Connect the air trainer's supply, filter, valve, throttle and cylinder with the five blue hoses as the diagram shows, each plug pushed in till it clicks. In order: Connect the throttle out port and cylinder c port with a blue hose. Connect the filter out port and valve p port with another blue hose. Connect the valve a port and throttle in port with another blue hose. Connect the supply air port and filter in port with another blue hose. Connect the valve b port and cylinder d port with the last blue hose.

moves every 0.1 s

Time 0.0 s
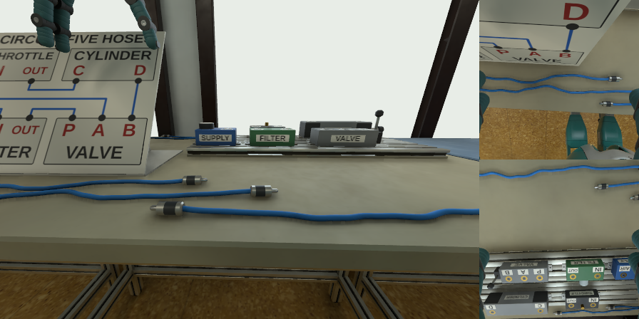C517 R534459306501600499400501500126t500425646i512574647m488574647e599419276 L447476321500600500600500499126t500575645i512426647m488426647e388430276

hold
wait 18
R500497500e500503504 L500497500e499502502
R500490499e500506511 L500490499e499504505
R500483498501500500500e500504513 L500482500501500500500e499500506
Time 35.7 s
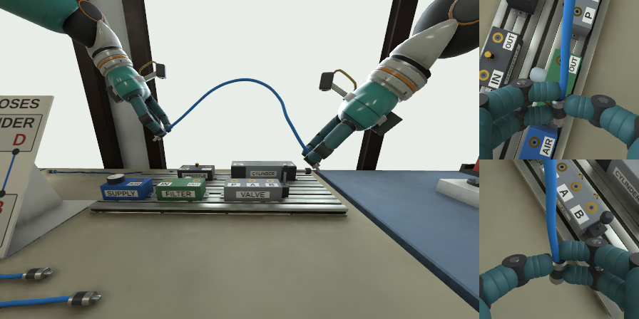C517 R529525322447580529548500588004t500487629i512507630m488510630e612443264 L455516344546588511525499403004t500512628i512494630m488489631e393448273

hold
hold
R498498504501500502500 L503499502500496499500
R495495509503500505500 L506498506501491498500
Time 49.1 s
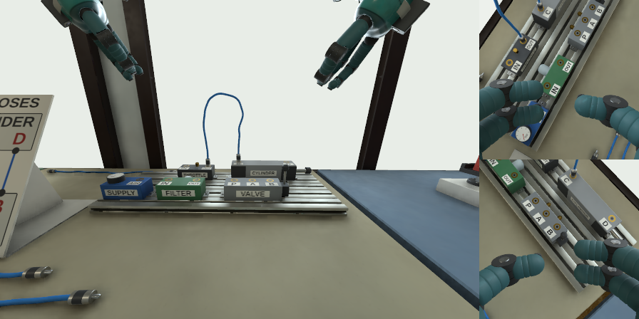C517 R535491329459583538562495579024t500479630i512520631m488520630e612430255 L447485336547585524542502409025t500521629i512479630m488480630e383435257

R498494497495517496500 L493480496499510502500
R498497499496518498500 L494482497499509502500
R498499500497518498500 L495485498499507501500
R498499500498518499500e483484502 L496488498499506501500
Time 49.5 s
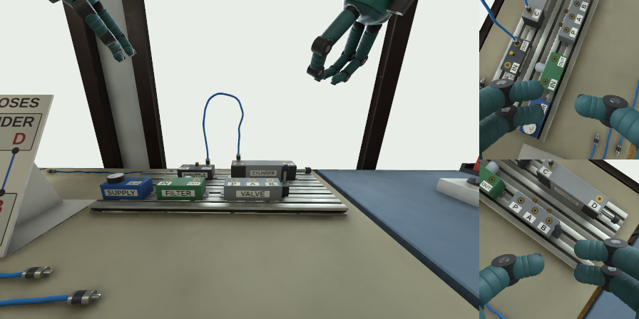C517 R534490328474587542580495560024t500479630i512520631m488520630e606423256 L444477335547586517530502405025t500521629i512479630m488480630e384434257

R497501500498519500500 L496490499499504502500
R498501500499518500500 L497492500499502502500
R499502500500516500500 L498496501
R499502500501514501500 L499497501
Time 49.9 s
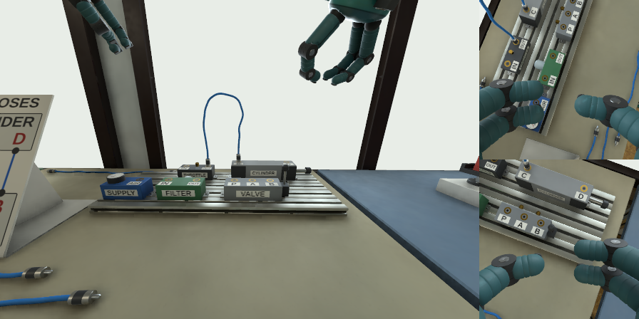C517 R534491328485587547593496537024t500479630i512520631m488520630e600418257 L443475335546588514527501404025t500521629i512479630m488480630e386433258

R500502500501511500500e496500504 L500499500500500501500
R500501500500508500500 L500500500
hold
R500500500500501500500
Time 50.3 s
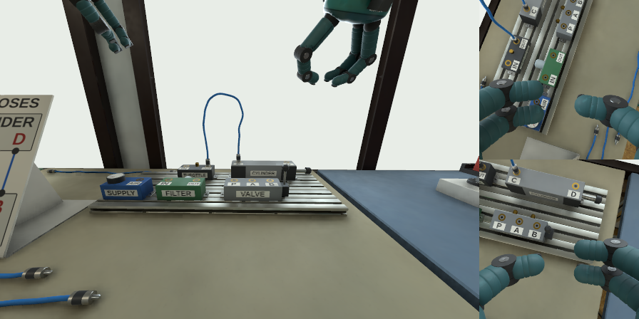C517 R534491328490587549596496527024t500479630i512520631m488520630e598418258 L443474335545588514527501404025t500521629i512479630m488480630e386433258

L500500500
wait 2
B501502500
B502504500
B503507500
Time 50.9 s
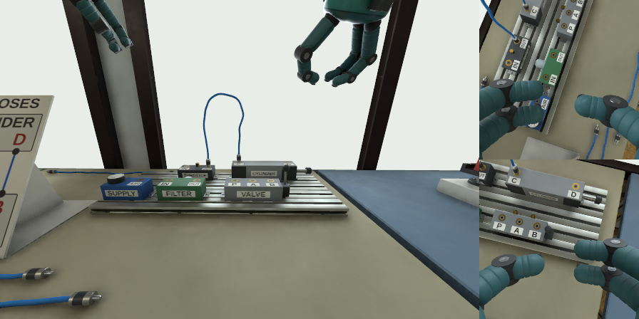C517 R534491328490587549596496527024t500479630i512520631m488520630e598418258 L443474335545588514527502404025t500521629i512479630m488480630e386433258

B504510500
B505513500
B506515500
B507518500
